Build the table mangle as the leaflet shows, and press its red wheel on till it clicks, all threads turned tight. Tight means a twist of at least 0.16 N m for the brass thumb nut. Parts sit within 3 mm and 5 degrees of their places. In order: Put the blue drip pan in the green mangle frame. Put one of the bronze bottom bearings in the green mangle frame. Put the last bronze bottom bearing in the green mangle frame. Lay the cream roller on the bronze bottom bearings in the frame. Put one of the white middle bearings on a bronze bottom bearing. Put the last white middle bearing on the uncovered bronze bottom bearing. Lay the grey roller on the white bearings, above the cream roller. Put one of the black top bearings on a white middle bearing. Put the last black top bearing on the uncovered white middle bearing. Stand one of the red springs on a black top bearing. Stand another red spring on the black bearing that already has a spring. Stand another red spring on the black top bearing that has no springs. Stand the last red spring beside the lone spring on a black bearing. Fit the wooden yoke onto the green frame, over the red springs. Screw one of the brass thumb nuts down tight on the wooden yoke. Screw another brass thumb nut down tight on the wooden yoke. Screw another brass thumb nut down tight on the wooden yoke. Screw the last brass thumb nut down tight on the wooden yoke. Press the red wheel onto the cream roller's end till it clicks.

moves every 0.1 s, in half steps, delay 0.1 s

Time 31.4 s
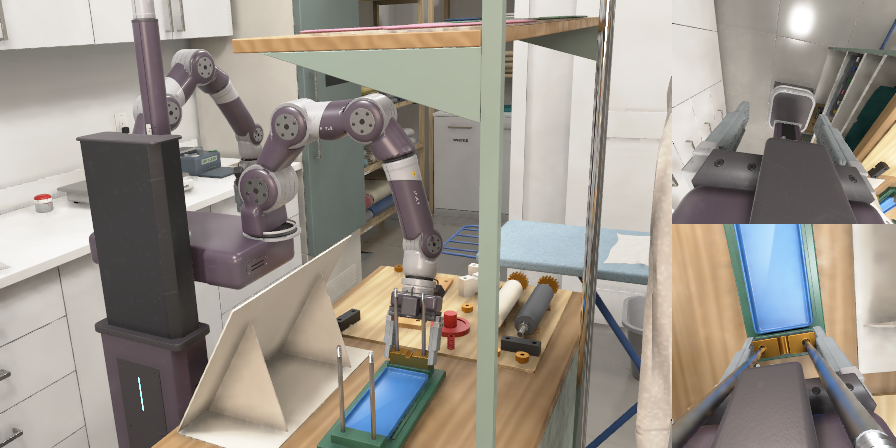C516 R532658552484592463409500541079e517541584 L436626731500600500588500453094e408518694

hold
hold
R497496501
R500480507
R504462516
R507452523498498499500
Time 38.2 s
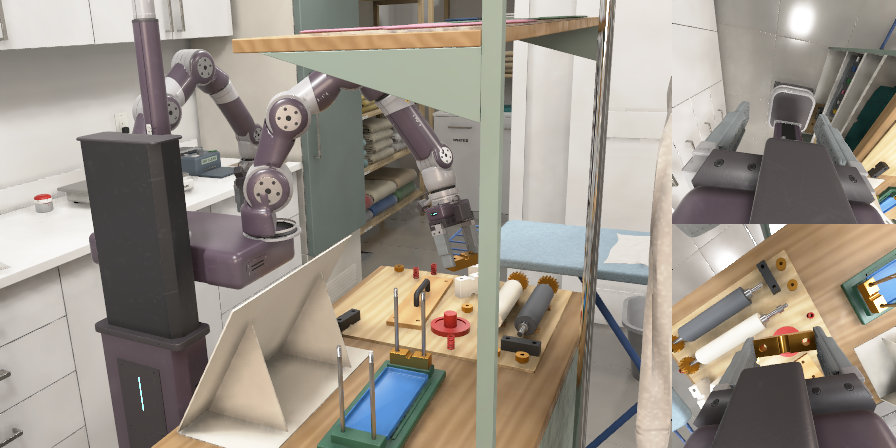C516 R564623594521593470424497436079e507516610 L437626731500600500588500453094e408518693

R431458389498536499500
R431460389497538498500
R430460388497540498500
R430462388497540498500
R431462386497542498500
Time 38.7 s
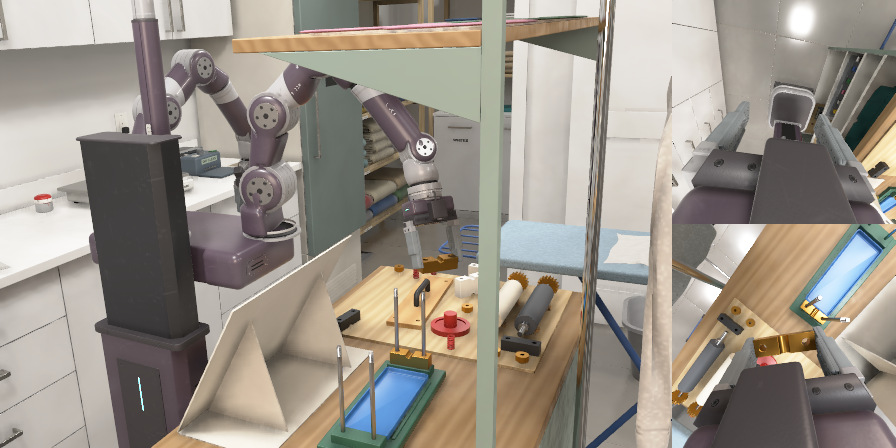C516 R547614565511593464406498465079e494509599 L436626731500600500588500453094e408518694

R429464385496542500500
R428468387496540500500
R430470388496538500500
R431472386497538498500
R431478386497536498500
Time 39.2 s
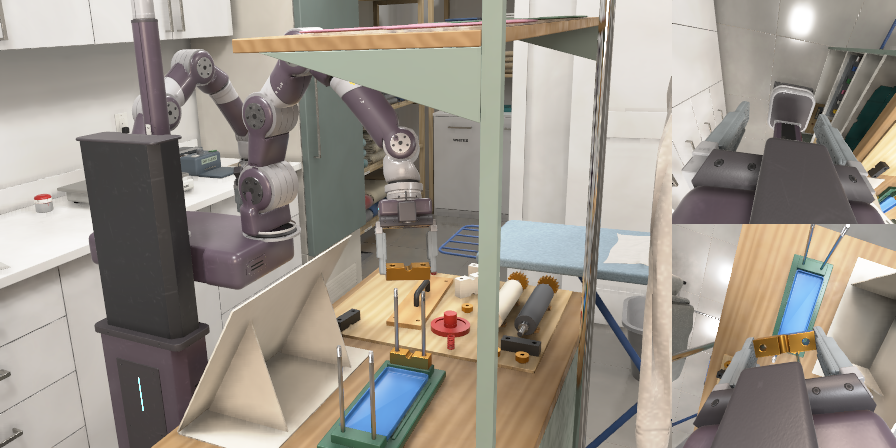C516 R529606535498592461400498501079e487508589 L436626731501600500588500453094e408518694

R431482386496534500500
R432490384494534499500
R434498388495532497500
R442508402495526497500
R453518423496520500500
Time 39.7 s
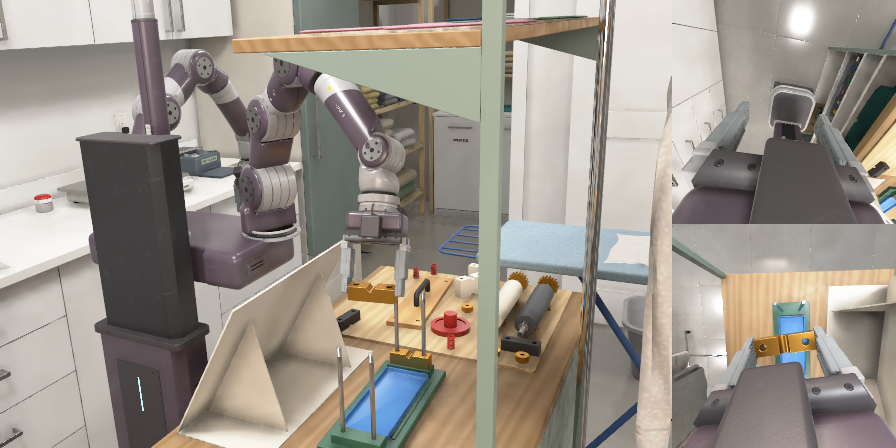C516 R511604505487592462405501533079e486512574 L436626731501600500588500453094e408518694

R470530449497512501500
R483536474499506502500
R490534489
R497526498
R499512502
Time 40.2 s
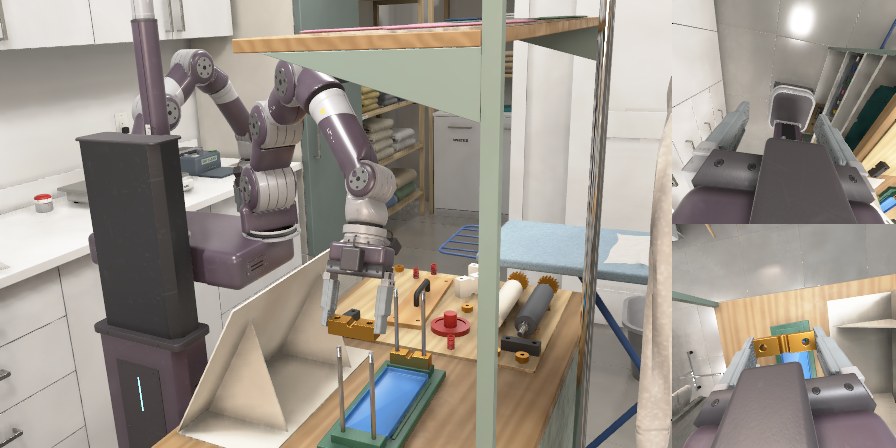C516 R504613492483591462409500542079e487520564 L436626730501600500588500453094e408518694

R499500502500500500500
hold
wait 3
R499494502
hold
hold
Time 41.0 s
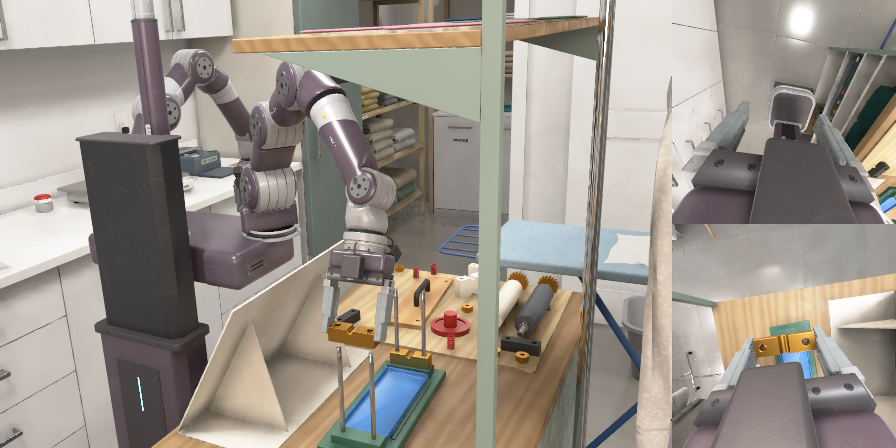C516 R504615492483591463409500542079e487521563 L436626730501600500588500453094e408518694

R498496503
hold
hold
R499496502
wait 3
R499504506
R498512511
R499514509500498500500
